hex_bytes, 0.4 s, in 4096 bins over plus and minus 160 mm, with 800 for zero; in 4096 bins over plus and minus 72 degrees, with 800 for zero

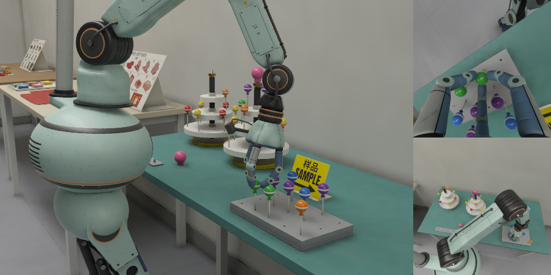R 120 396 1143, -20 97 -12, 50 21 84, 21, tips 0 -19 147, 16 9 147, -16 9 147. Base. Camera 499, 0 24 97, 100 0 0

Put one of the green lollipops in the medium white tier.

7FC80982A800800800DD48007BC81B85983782779D83382A800800800
